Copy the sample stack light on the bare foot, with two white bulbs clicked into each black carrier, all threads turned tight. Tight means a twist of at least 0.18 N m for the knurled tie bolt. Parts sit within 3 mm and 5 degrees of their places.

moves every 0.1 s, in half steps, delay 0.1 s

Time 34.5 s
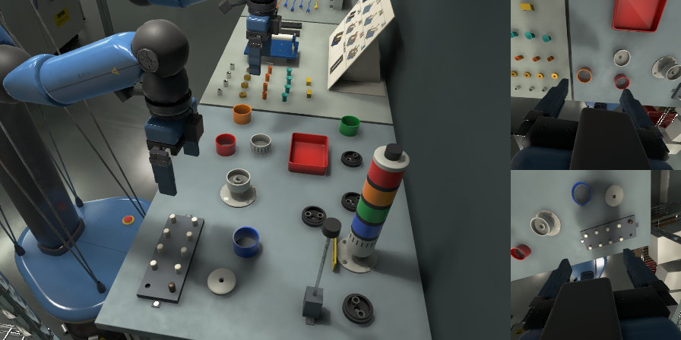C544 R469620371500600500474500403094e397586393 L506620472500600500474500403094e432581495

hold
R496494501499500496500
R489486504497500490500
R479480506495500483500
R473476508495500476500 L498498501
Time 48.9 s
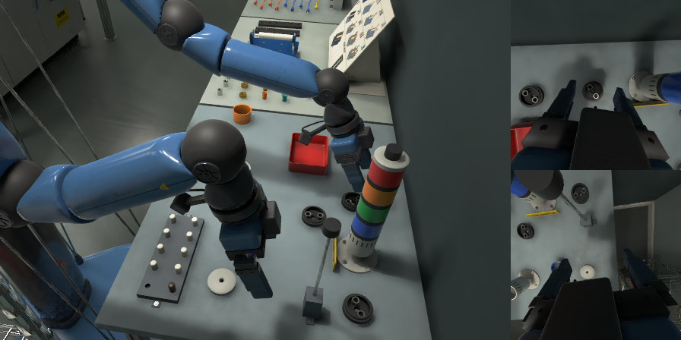C544 R507631330529596497491500400094e417604342 L565651399545587482462500408068e464579433

R500536500e502540499 L498536501e500540500
R500538500e502540499 L498538501e500540500
R500534500e502540499 L500534500e500540500
R500524500e506538498 L500524500e496542501
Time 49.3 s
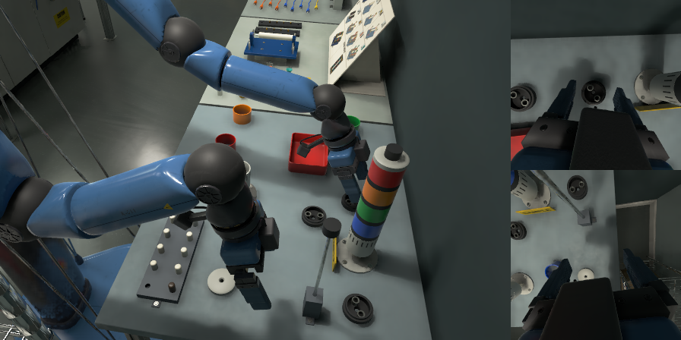C544 R507640330529596497491500400094e417612342 L565660399545587482462500408068e464588433

Re504520499 L500510500e498526501
hold
hold
hold
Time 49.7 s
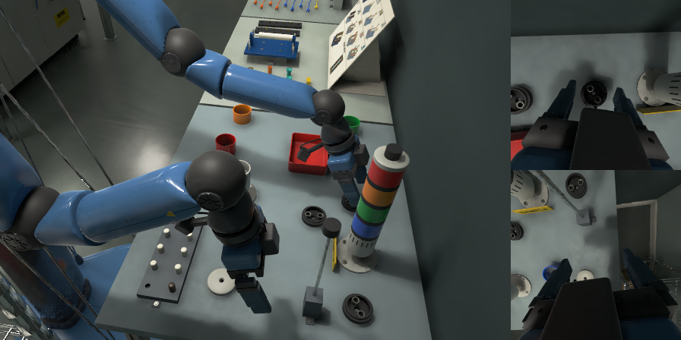C544 R507641330529596497491500400094e417617342 L565662399545587482462500408068e464594433

hold
L500520500
L498538501
L498536501
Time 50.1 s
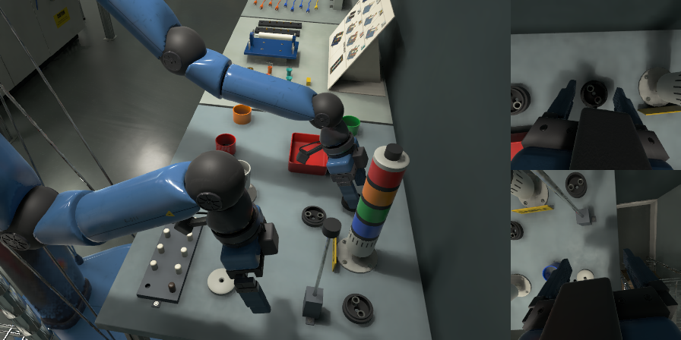C544 R507642330529596497491500400094e417617342 L565665399545587482462500408068e464593433

L500524500
L500512500
hold
hold
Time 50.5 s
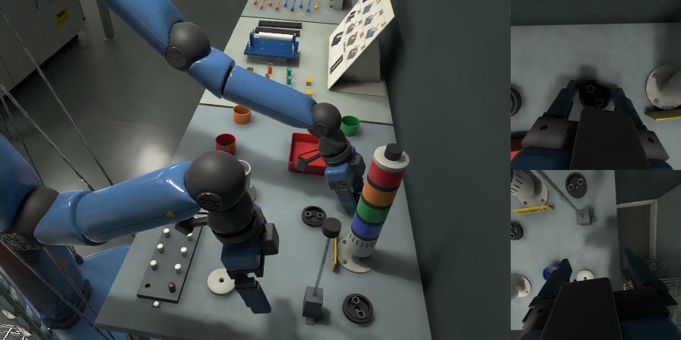C544 R507642330529596497491500400094e417617342 L565670399545587482462500408068e467590432

R498500501500500500460 L500498500500500500482
R500500500500500500460 L500500500
R500500500500500500460
hold
R498500501500500500460
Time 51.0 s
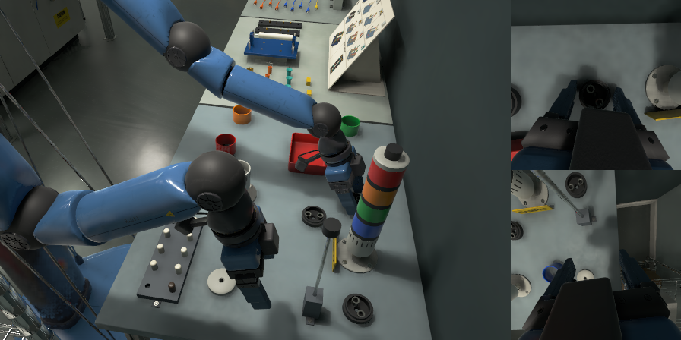C544 R507642330529596497491500400073e417617342 L565670399545587482462500408059e467590432

R500500500500500500463
hold
L500498500500500500494
R496500501
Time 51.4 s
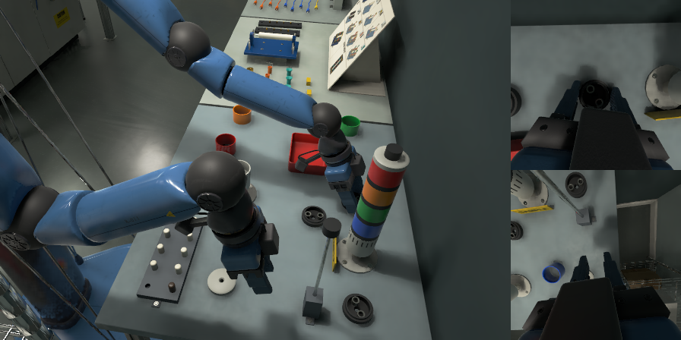C544 R507642330529596497491500400029e417617342 L565670399545587482462500408055e467590432

R480502508500494500500 L500488500
R459504517500488500500 L496476499500498500500
R439508527501482502500 L476468503500488500500
R425512534501476502500 L456464507500478500500
